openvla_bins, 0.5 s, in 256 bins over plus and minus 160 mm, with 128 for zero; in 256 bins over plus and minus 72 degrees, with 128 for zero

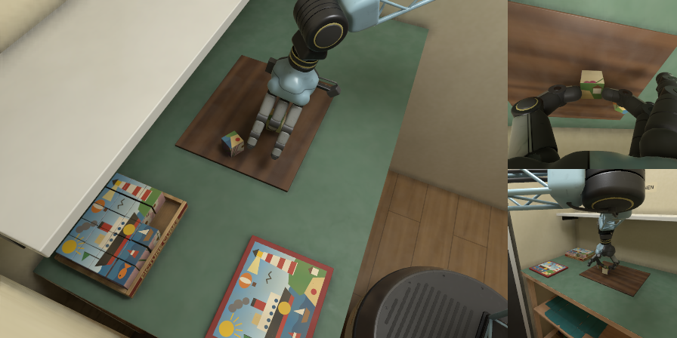R 58 -132 879, -23 50 84, -33 77 -55, 32, tips 0 -30 158, 30 113 166, 0 26 160, -30 111 167. Camera 738, 1 -54 -84

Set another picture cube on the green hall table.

157 173 74 128 135 139 28 128 128 128 128 127 129 128 128 128 128 127 129
